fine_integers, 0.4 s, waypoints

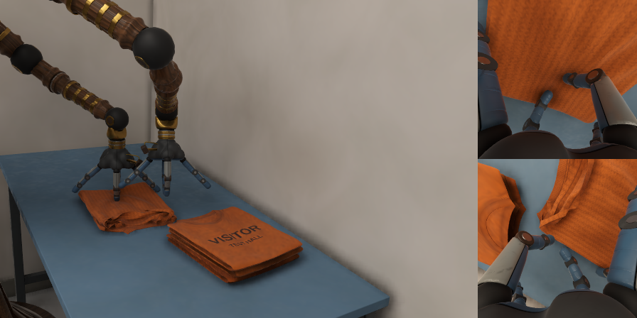R 391 -534 886, -23 -18 -96, 75 59 -29, 22, tips 0 -21 178, 150 0 153, 0 20 178, -146 0 157. L 388 -322 825, 0 0 -100, -79 -62 0, 38, tips 0 29 178, 146 0 157, 0 -28 179, -146 0 157. Base. Camera -888 -1378 1489, 87 39 -30, 43 -90 7
39119,-53431,88574,-13082,-26848,4020,2167,0,-2096,17848,15022,-3,15330,-12,2031,17833,-14639,3,15726,38844,-32230,82522,28202,-13766,-39,3750,0,2898,17843,14618,0,15746,2,-2812,17887,-14590,1,15725,0,0,0

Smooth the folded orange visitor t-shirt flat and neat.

39111,-53455,88569,-13090,-26836,4034,2195,0,-2099,17847,14652,-3,15610,-12,2067,17851,-14660,3,15714,39705,-30889,82331,28292,-13803,-24,3799,0,2852,17823,14615,0,15757,0,-2915,17888,-14597,1,15716,1,-15,4
